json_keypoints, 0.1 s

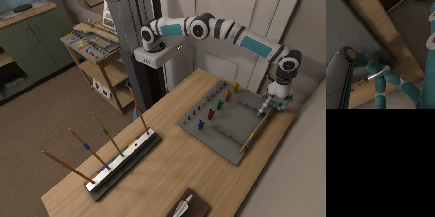R 839 47 21, 14 -4 -99, 99 -5 14, 10, tips 0 -13 133, 102 -33 138, 8 11 132, -8 11 133, -102 -33 138. Base. Camera 837 -693 718, -49 42 -76, 74 66 -11
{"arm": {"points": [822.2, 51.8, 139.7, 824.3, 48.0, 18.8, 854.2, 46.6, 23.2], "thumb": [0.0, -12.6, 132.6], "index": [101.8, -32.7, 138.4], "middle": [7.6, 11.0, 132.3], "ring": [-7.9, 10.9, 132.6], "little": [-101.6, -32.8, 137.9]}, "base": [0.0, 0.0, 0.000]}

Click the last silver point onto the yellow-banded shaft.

{"arm": {"points": [822.2, 49.3, 139.0, 829.3, 45.3, 18.8, 849.1, 44.4, 21.7], "thumb": [0.0, -10.3, 131.0], "index": [101.7, -32.6, 138.5], "middle": [6.9, 9.8, 131.9], "ring": [-7.0, 8.8, 131.0], "little": [-102.3, -33.1, 137.5]}}
